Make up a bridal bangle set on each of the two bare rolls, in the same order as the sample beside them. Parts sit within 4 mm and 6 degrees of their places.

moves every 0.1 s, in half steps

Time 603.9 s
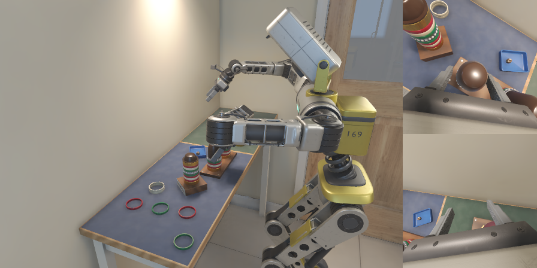C524 R503612617433574503505500600076e611579622 L508641509444583504508500600075e512582441

L555460490
L564448481501500502500
L552446466e508444494
L527448452e510438468
L493454438499500503500e510454427
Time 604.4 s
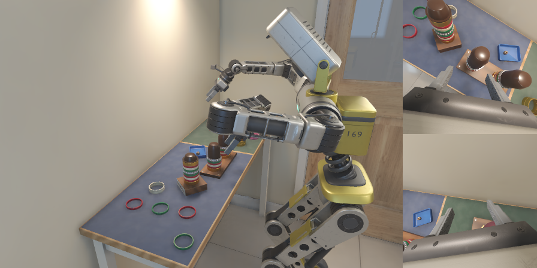C524 R503612617433574503505500600076e611579622 L521628502443582505508500600075e513572439

L463460427
L442468422499500503500
L432476420500500504500
L428484418
L432490416500500504500
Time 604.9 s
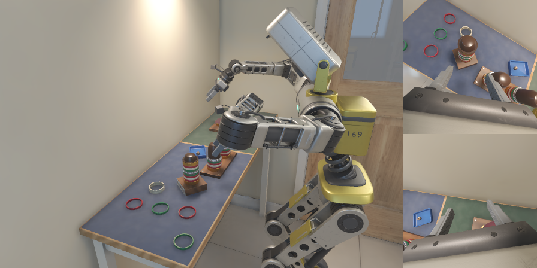C524 R503612617433574503505500600076e611579622 L506620481441581505508500600075e521570408

L438498410
L445504407500498504500
L452512403500498504500
L460520401498500505500
L468528399498500505500
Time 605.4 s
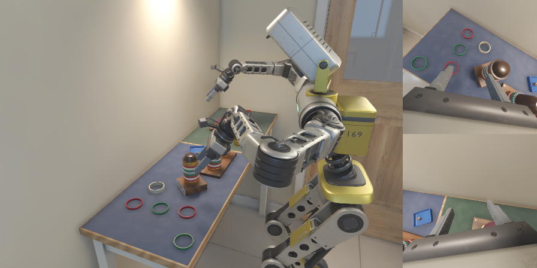C524 R503612617433574503505500600076e611579622 L492622456438578505508500600075e540580382

L476534400500500504500
L478540401500500504500
L479544403500500504500
L481552406500498504500
L481556411500498504500
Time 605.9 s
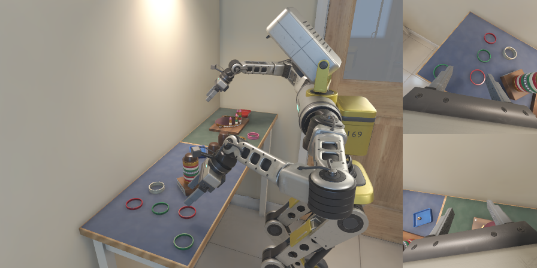C524 R503612617433574503505500600076e611579622 L486632431435576505508500600075e565588369

L480558418
L481558429501500502500
L485552445501500502500
L490542458
L493528474
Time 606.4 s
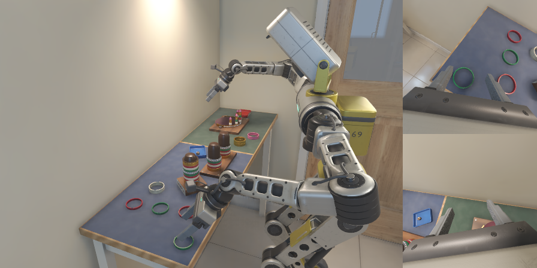C524 R503612617433574503505500600076e611579622 L481648411434575505508500600075e573588367

L496518484
hold
L499502498
hold
hold
L500500500
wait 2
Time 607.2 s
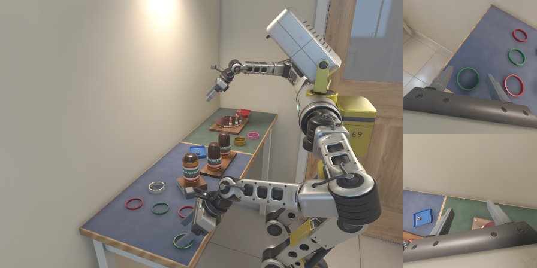C524 R503612617433574503505500600076e611579622 L481651409433574505507500600075e573588367

L500518500
L501534502
L499530503
L498518501
L500508500
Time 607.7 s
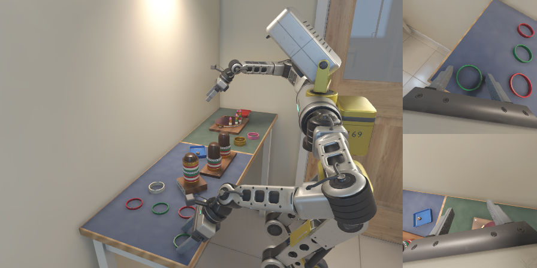C524 R503612617433574503505500600076e611579622 L481657410434575505507500600075e571588367

hold
hold
L500500500500500500480
hold
hold
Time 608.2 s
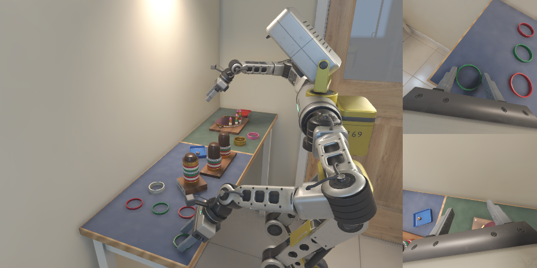C524 R503612617433574503505500600076e611579622 L481657410433574505507500600058e571588367

hold
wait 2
L502484508
L504466521
L509450549
L513444574
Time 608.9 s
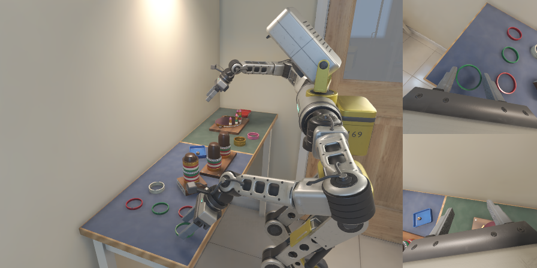C524 R503612617433574503505500600076e611579622 L482650415433574505507500600058e571588367

L515444591
L517446595
L517446595
Re499500498 L516442593e424482532
L517438590e421472538
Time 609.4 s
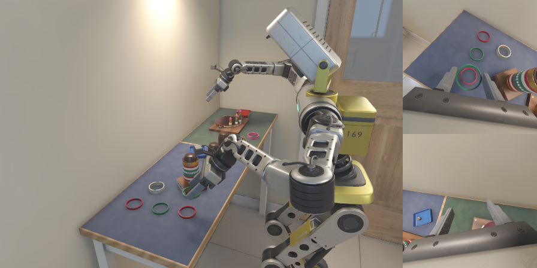C524 R503612617433574503505500600076e611579622 L487633442433574505507500600058e554587373

L517434586e421464547
L519436585
L520436587
L522444592
L526454595
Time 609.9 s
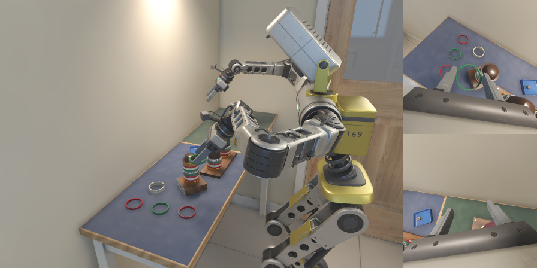C524 R503612617433574503505500600076e611579622 L492618464433574505507500600058e533576389

L532468598
L536480601
L539494602e449468619
L539504602e458476620
L536516596e469486615
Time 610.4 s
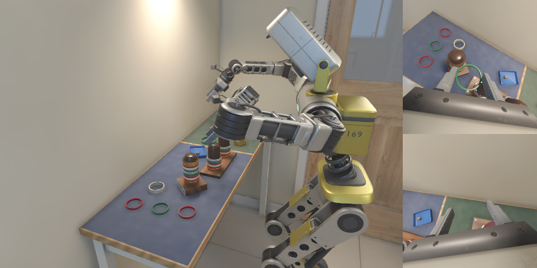C524 R503612617433574503505500600076e611579622 L501613491433574505507500600058e518567419

L531524587e478500606
L520528570
L511528553
L506522533
L503514519
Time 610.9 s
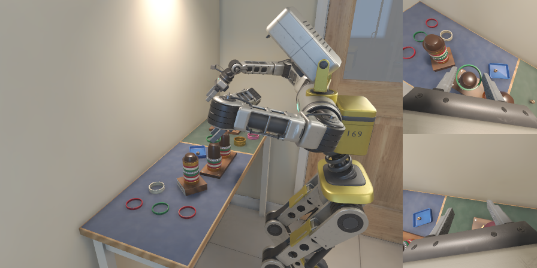C524 R503612617433574503505500600076e611579622 L506620509433574505507500600058e514569440

L502506508
L501502502
L500500500
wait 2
L500518500
L502540499
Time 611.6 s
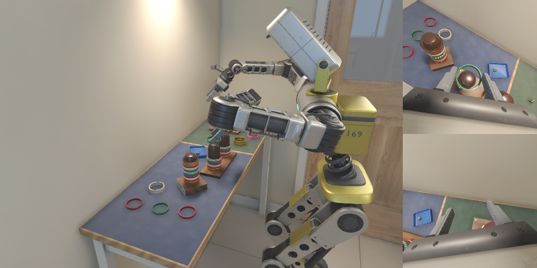C524 R503612617433574503505500600076e611579622 L507622509433574505507500600058e514570442

L503554501
L501558502
L500556500
L500548500
L500532500
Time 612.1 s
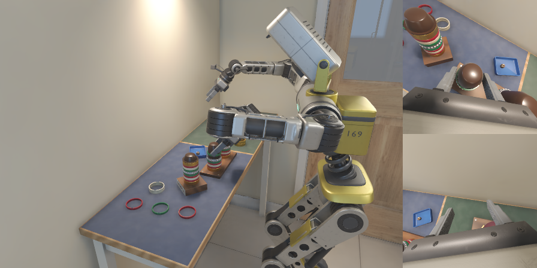C524 R503612617433574503505500600076e611579622 L507637509433574505507500600058e512578444

L500518500500500500518
hold
hold
hold
hold
hold
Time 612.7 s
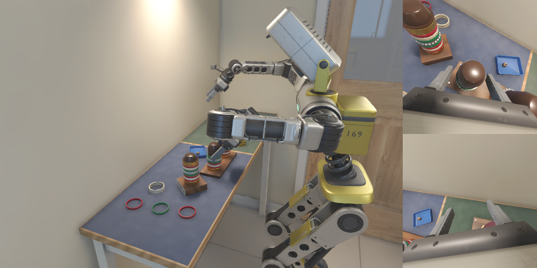C524 R503612617433574503505500600076e611579622 L507639509433574505507500600076e512579444

L511484499
L525466496
L538440494500502500500
L542420490499504498500e512436496
L530410484499506498500e519414479
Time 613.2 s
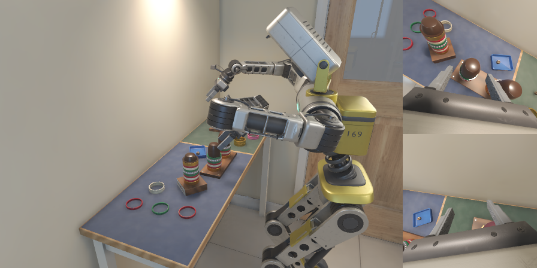C524 R503613617433574503505500600076e611579622 L515624508434575507510500600076e514571444

L510410479499506498500
L485424474500506496500
L461444468500508496500
L434464460498510496500
L415480454498510496500
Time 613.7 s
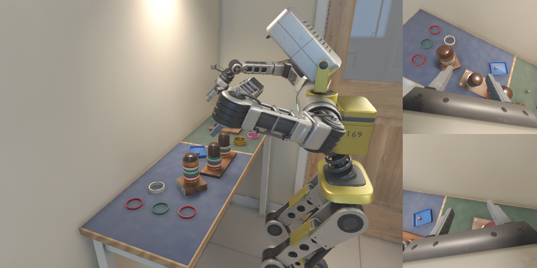C524 R503612617433574503505500600076e611579622 L505608499437577511517500598076e518562427

L407498451500510496500
L406508452500512496500
L406514449498512496500
L410520447498512496500
L414526443498512496500
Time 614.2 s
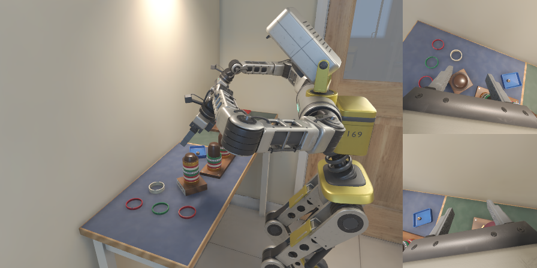C524 R503612617433574503505500600076e611579622 L480612485442580517528500596076e522571406

L420530436498512496500
L429534428498512496500
L441538425498512496500
L452544419499510498500
L462552416499510498500
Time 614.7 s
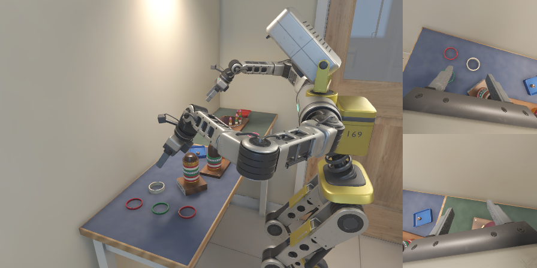C524 R503612617433574503505500600076e611579622 L463622464447582522538500593076e530579393

L470564421499508498500
L477574433499506498500
L482582448
L488584463
L493572479
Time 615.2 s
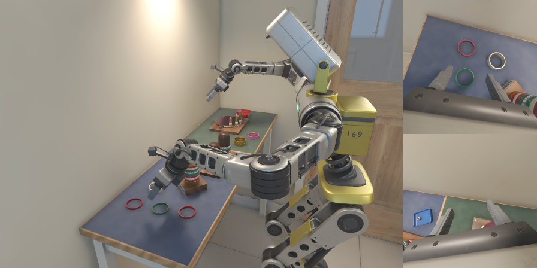C524 R503612617433574503505500600076e611579622 L458643450449583523541500591076e536587385

L497558490
L499540498
L500524500e494498505
L500510500e496496505
hold
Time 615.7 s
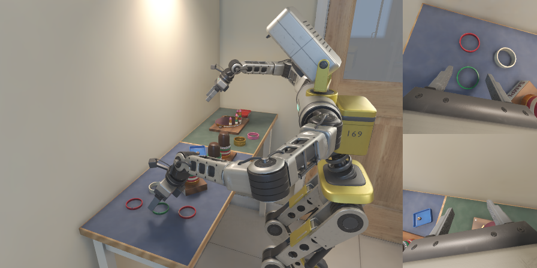C524 R503612617433574503505500600076e611579622 L458651449449583523541500591076e535589386

hold
hold
hold
L500518500
L500532500
L500532500
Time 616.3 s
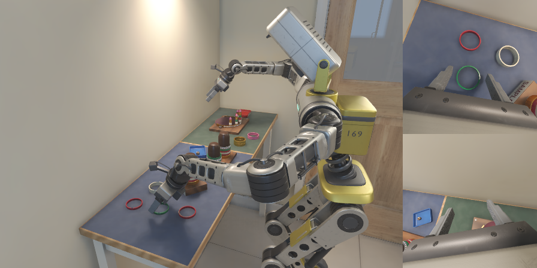C524 R503612617433574503505500600076e611579622 L458655449449583523541500591076e535590386

L500518500
L500508500
hold
hold
L500500500500500500480
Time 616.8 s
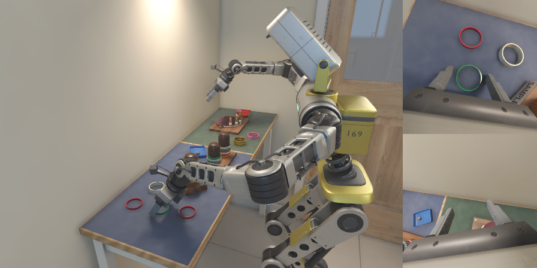C524 R503612617433574503505500600076e611579622 L458657449449583523541500591076e535591387

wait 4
L500500500500500500497
hold
hold
L503482501
L504462503
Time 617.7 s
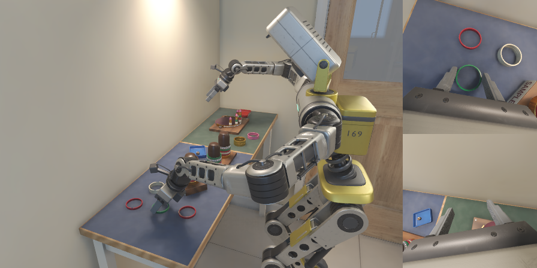C524 R503612617433574503505500600076e611579622 L458654449449583523541500591058e535591387

L505432511
L510412515
L513400520
L517402525
L525410536e495464507
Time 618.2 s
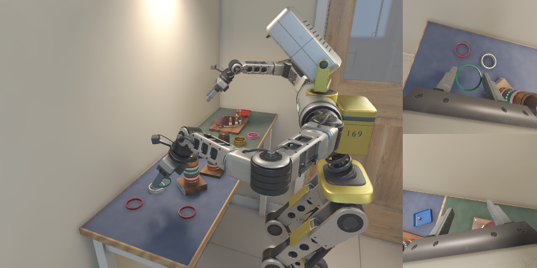C524 R503612617433574503505500600076e611579622 L462630454449583523541500591058e536585385

L535420550e486468516
L545434565e479474524
L550450575e474474532
L553462581
L556470583
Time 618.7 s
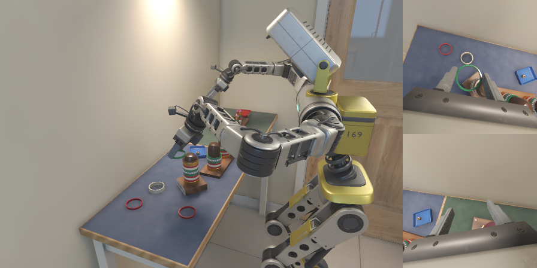C524 R503612617433574503505500600076e611579622 L475615473449583523541500591058e530577393

L559478584
L559484584
L558488587
L558492587499502498500e467472576
L558494587e471470583
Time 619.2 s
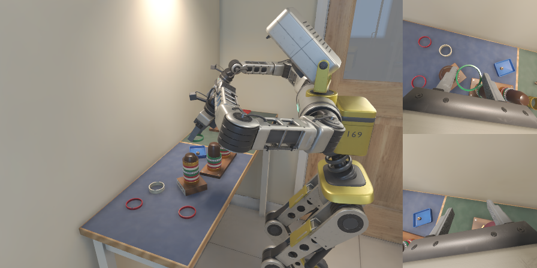C524 R503612617433574503505500600076e611579622 L491611497449583523542500591058e520571410

L560498586
L560502586
L558504587
L558508587
L559514584
